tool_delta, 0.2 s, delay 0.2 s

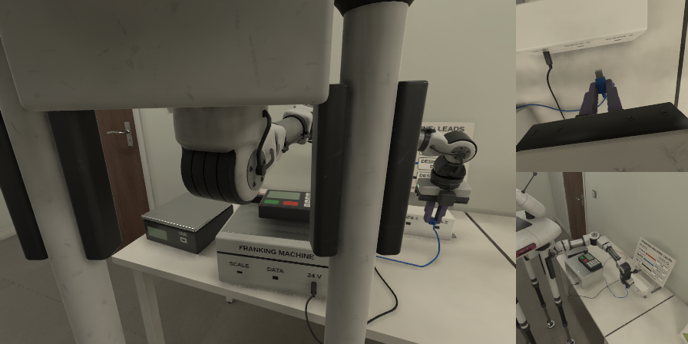R 497 347 629, 7 98 21, 96 -1 -28, 16. Base. Camera 455, -1 30 96, 100 2 0

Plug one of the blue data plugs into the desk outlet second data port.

R535501495498501509484
